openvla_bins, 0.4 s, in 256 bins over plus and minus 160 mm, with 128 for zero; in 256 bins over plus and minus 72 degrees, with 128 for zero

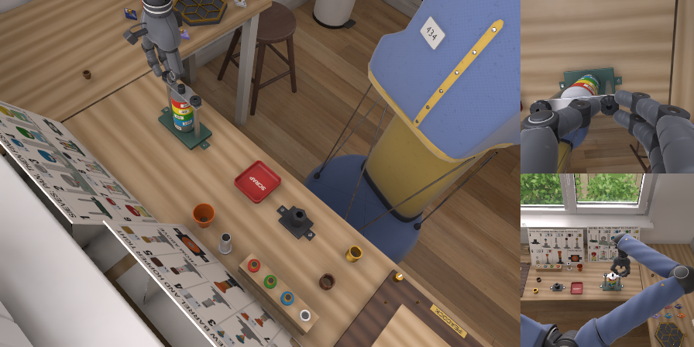R -229 -249 943, -11 51 86, -61 -71 35, 17, tips 0 -20 176, 15 19 177, -15 20 178. Base. Camera 1621, 11 -51 -85

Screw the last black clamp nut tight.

127 128 128 120 165 191 4 128 129 128 128 126 127 128 127 127 128 128 128
